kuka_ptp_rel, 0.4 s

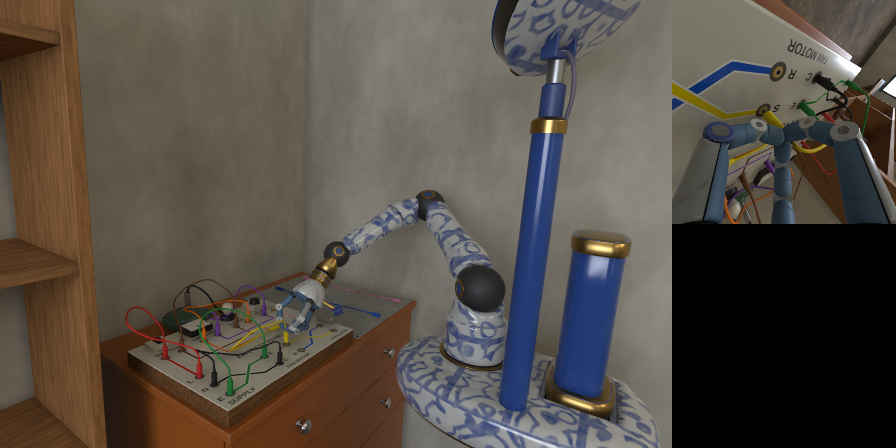R joints 49 60 74 121 -35 22 -45, 479 220 979, 12 70 -70, 11 69 72, 1, tips 0 -8 130, 8 2 133, -8 2 133. Torso joints 572. Base. Camera -158 940 1439, 55 -81 -18, -82 -57 4

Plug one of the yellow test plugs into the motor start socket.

PTP_REL {A1 -0.81, A2 1.43, A3 -2.06, A4 0.02, A5 -1.18, A6 -1.80, A7 -0.74}
GRIP(0.0)
SET_thumb({thumb_x 0.0, thumb_y 1.4, thumb_z 0.2})
SET_index({index_x -1.1, index_y -0.8, index_z -0.9})
SET_middle({middle_x 1.1, middle_y -0.8, middle_z -1.0})
